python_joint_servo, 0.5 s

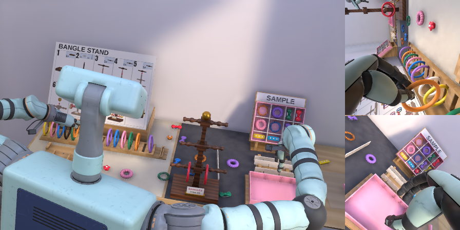R joints 75 74 -52 78 103 -68 24, 653 -358 935, 0 0 -100, 96 28 0, 38, tips 12 14 104, 18 65 106, 3 65 105. L joints 35 90 -39 96 -44 26 55, 573 398 860, 71 8 -70, -19 98 -9, 3, tips 13 -31 105, 18 -47 106, 4 -47 106. Torso joints 172. Base. Camera -542 -430 1801, 79 31 -53, 41 -91 9
right.servo_j([1.303, 1.284, -0.907, 1.366, 1.804, -1.192, 0.427])
right.gripper.move(0.038)
right.move_thumb(0.012, 0.014, 0.104)
right.move_index(0.018, 0.065, 0.106)
right.move_middle(0.003, 0.065, 0.105)
left.servo_j([0.610, 1.568, -0.682, 1.679, -0.770, 0.452, 0.966])
left.gripper.move(0.003)
left.move_thumb(0.013, -0.031, 0.105)
left.move_index(0.018, -0.047, 0.106)
left.move_middle(0.004, -0.047, 0.106)
torso.move(0.172)
base.move(0.000, 0.000, 0.000)

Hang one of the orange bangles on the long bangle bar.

left.servo_j([0.679, 1.577, -0.774, 1.780, -0.820, 0.326, 1.106])
left.gripper.move(0.000)
left.move_thumb(0.013, -0.040, 0.102)
left.move_index(0.018, -0.042, 0.104)
left.move_middle(0.004, -0.044, 0.105)
